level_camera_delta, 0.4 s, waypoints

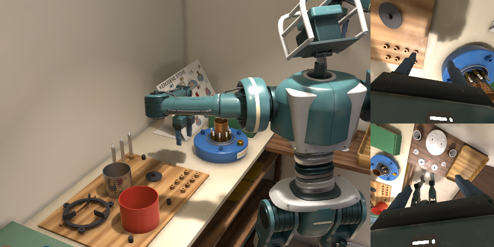R 593 584 1891, 0 100 0, 99 0 12, 110. L -34 959 1715, -1 100 0, 49 1 87, 78. Base. Camera 1101, -1 46 89, 100 3 0

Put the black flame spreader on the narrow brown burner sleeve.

R500500500 L381560406500500500500 B500500500
